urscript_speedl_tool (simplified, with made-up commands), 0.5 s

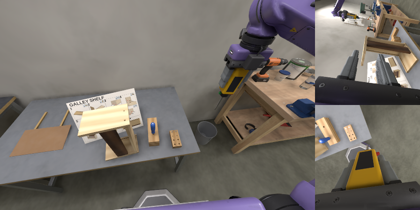R 260 242 325, 1 100 1, 100 0 -5, 46. L -512 426 18, 90 -1 43, 0 100 0, 39. Base. Camera 761, 0 74 67, 100 0 0

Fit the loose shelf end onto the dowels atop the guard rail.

right: speedl(in_tool([-0.001, 0.002, 0.000, 0.00, 0.00, 0.00]), a=5)
right: rq_move(157)
left: speedl(in_tool([-0.002, 0.000, 0.002, 0.00, 0.00, 0.00]), a=5)
left: rq_move(149)
set_base([0.000, 0.000, 0.148])
